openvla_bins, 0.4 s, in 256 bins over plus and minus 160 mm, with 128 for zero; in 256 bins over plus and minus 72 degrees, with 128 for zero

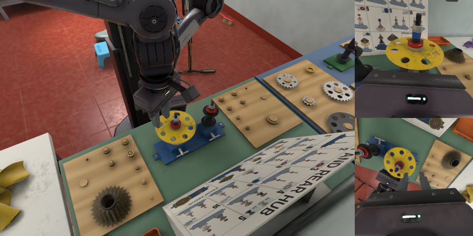R -42 0 537, 0 61 79, -57 65 -50, 29. L -6 43 664, 24 88 -41, -97 19 -15, 24. Base. Camera 653, 0 -61 -80

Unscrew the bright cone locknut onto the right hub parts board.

154 112 152 128 144 149 61 128 128 128 128 128 128 0 128 128 128
